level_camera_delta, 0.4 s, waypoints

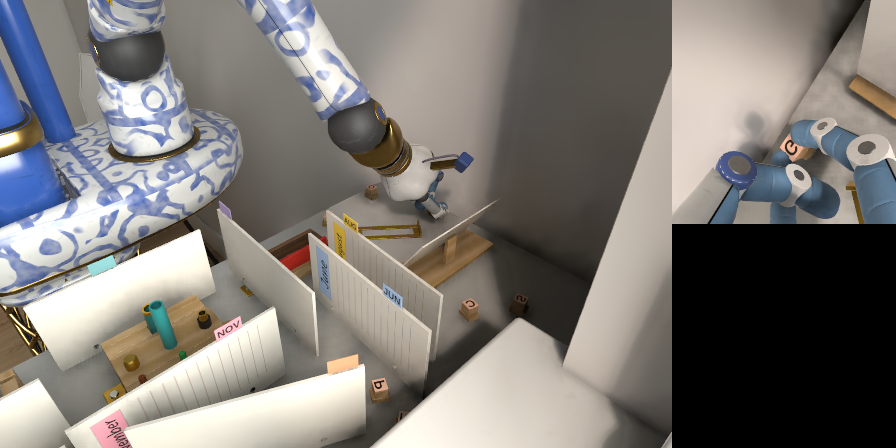R 148 437 666, 53 74 41, -58 67 -46, 22, tips 0 26 109, 13 7 147, -14 7 147. Base. Camera 470, -3 59 81, 100 5 0

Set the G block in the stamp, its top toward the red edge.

R490476504486496498485t500500500i493500497m507500497 B500500500
